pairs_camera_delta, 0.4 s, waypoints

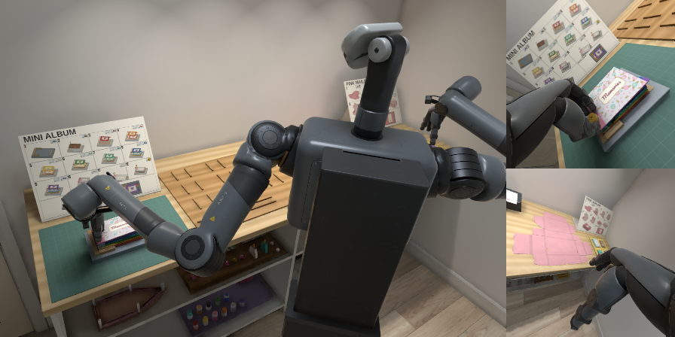R 617 -121 1246, -7 85 52, 21 -50 84, 96, tips 17 -13 122, 29 106 123, 6 107 125, -18 107 121. L -468 194 1081, -7 85 52, 37 50 -78, 24, tips 17 -27 123, 25 -67 124, 6 -67 124, -13 -40 66. Base. Camera 847, 7 -85 -52

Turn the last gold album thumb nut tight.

R: position x=+0 y=+0 z=+0 | L: position x=+0 y=-2 z=+1 rotation rx=+4.0 ry=-42.6 rz=-25.7 grip=-1 thumb thumb_x=+0 thumb_y=+0 thumb_z=+0 index index_x=+0 index_y=+0 index_z=+0 middle middle_x=+0 middle_y=+0 middle_z=+0 ring ring_x=+0 ring_y=+0 ring_z=+0 | base forward=+0 left=+0 turn_left=+0.0
